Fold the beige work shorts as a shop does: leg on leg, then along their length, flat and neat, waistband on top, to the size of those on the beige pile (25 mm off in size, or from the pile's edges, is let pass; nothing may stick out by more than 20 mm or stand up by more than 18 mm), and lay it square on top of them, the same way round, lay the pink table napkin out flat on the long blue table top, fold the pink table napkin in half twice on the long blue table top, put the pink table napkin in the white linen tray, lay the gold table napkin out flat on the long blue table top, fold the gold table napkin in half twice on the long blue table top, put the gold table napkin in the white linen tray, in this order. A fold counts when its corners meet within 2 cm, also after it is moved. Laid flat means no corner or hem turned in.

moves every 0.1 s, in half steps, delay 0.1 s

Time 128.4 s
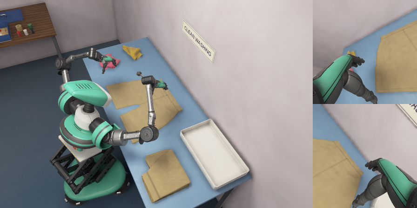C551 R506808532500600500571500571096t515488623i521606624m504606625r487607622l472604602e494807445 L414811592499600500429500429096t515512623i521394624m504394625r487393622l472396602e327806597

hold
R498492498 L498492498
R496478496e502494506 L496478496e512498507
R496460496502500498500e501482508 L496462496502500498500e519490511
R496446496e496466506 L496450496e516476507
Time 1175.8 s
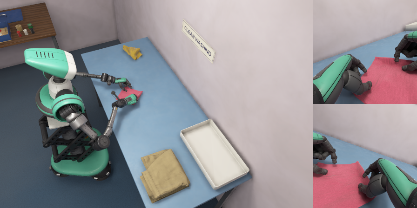C551 R459874570515584552582460540010t516530624i516564625m506544571r491540563l479539557e413848452 L446873598551583479418541460016t515475624i516432626m507456574r490460566l478461560e321857628

R512504505500480500500r500500501 L490504495500480502500
R510504507500480500500i500499500 L492504493500478500500t498506501
R510502507500480500500l500500501 L492504493500478500500
R511502509500480500500t498499500m500500501 L492506493500480500500
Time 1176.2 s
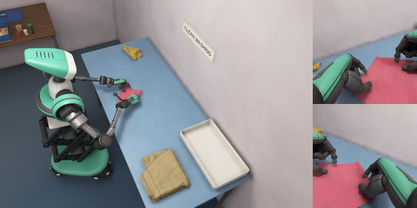C551 R461875571508584554577460550009t517530624i515564625m506544572r491540564l479539558e417843451 L444873597553583486423541450016t515475624i516432626m507456574r490460566l478461560e320862621

R511504509500480500500 L492506493500480500500
R511502509500480500500r500500501 L492504493500480502500
R508502507500480500500 L492504493500480502500t498507501
R509504509500480500500 L492506493500480500500
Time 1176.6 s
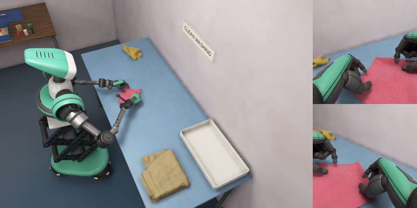C551 R463875573499584555567460562008t516531624i515563625m506544573r491540565l478539559e422837451 L442873596555583494432540439016t515475625i516432626m507456574r490460566l478461560e321866613

R509502509500480500500 L491506491500480500500
R509502509500480500500 L491504491500480502500
R507504512500480500500 L493504490500480502500
R505500514500480500500 L493506490500480500500
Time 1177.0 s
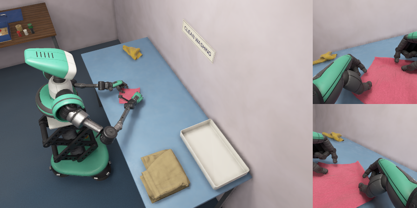C551 R464875575491584554558460571008t516531624i515563625m506544573r491540565l479539559e428827453 L440873595555583502442540430017t515476625i516432626m507456574r490460566l478461560e322869606

R504502506 L493506488500480500500
L495506492500484502500
R498506498 L498504494t498507500
hold
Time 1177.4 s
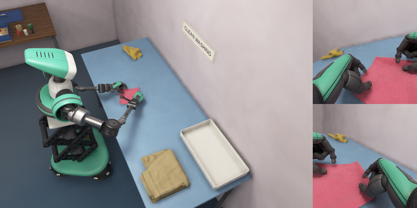C551 R465875576488584554553459575008t516531623i515563625m506544573r491540565l479539559e434814458 L439873594554583509451540423016t515475625i516432626m507456574r490460566l478461560e324871599

L500504498500498500500
R498502502
hold
hold
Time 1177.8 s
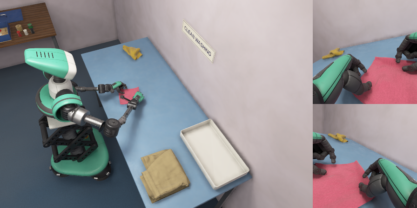C551 R465875576488584554553460575007t516532623i515563625m506544573r491540565l479539559e435813458 L439873593554583509451540422017t515476624i516432626m507456574r490460566l478461560e324871598

Lt499506501
L498504498500498500500
L496504494500494500500
L495504490500490502500
L493504488502488502500
L493504486500488500500t498505501
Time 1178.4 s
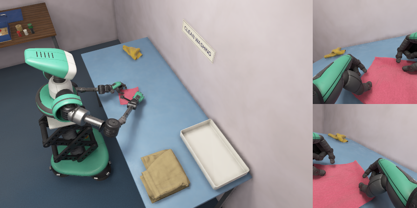C551 R465875576488584554553460575007t516532623i515563625m506544573r491540565l479539559e435813458 L438873593554583511454540421017t515476624i516432626m507456574r490460566l478461560e325872596

L491506485500486500500
L491504483500484500500
L493504484500486502500
L495504486500488502500
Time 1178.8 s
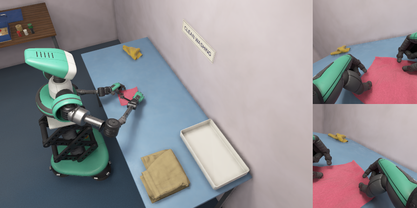C551 R465875576488584554553460575007t516532623i515563625m506544573r491540565l479539559e435813458 L436873590553583517463541417016t515475625i516432626m507456574r490460566l478461560e326872591

L495504488500490500500
L495504490500492500500
hold
L500506498500498502500
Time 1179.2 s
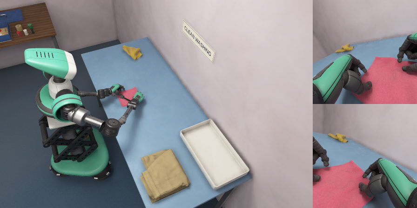C551 R465875576488584554553460575007t516532623i515563625m506544573r491540565l479539559e435813458 L435873588552583520469541414016t515475625i516432626m507456574r490460566l478461560e328873587

hold
hold
R487496511500500502500e488538493 L500498498e505498508
R492490505500506502500e471580478 L502490498e511498515
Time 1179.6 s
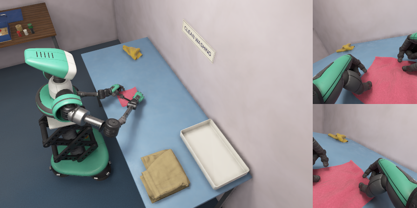C551 R465875576488584554553460575007t516532623i515563625m506544573r491540565l479539559e435813458 L435873588551583521470540414016t515475625i516432626m507456574r490460566l478461560e328873586

R504480496500516500500e460586473 L502480500t499505500e518496523
R507472492500522498500t500497500i500503500m500500501r500500501l500500501 L500472500t500502500e517496521
R502470496500518496500t500495500i500506500 L498472500504508500500t501497499e510494531
R498478498498512494500m500500501 L500480502506516500500t501495500e498494538
